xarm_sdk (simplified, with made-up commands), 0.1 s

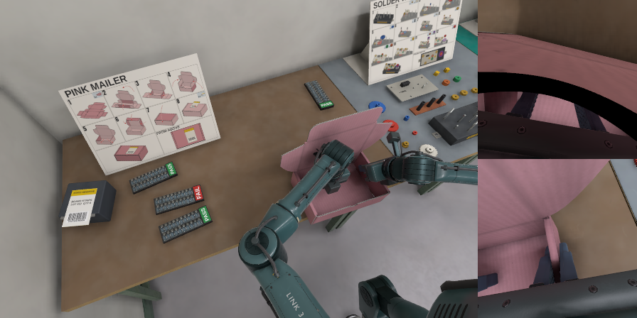R 489 -153 842, 55 -3 -84, -6 -100 0, 9. L 478 9 815, -1 0 -100, -6 -100 0, 53. Base. Camera 228 334 1572, 51 -15 -85, -35 -94 -5
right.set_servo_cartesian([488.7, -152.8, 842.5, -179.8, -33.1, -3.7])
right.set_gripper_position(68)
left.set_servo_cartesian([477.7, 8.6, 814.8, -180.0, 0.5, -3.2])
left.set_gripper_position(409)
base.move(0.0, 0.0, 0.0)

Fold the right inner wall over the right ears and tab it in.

right.set_servo_cartesian([488.9, -151.4, 829.0, -179.7, -32.4, -3.8])
right.set_gripper_position(45)
left.set_servo_cartesian([477.5, 8.9, 803.0, -179.8, 0.9, -3.2])
left.set_gripper_position(410)
base.move(-0.1, 0.1, 0.0)
